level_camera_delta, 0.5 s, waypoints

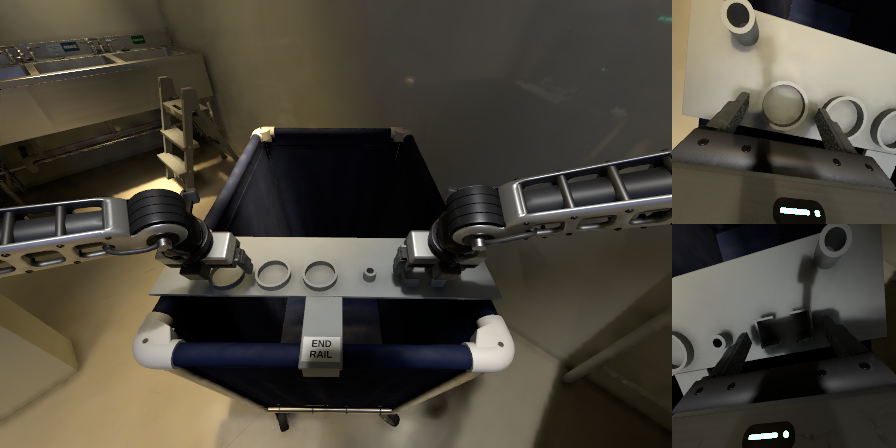R 172 408 326, 0 93 36, 100 0 -1, 98. L -223 415 333, 0 93 37, 100 0 0, 92. Base. Head 0 42. Camera 483, 0 67 74, 100 0 0

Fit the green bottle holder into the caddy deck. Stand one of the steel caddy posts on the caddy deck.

R500389503 L500431501 B500500500
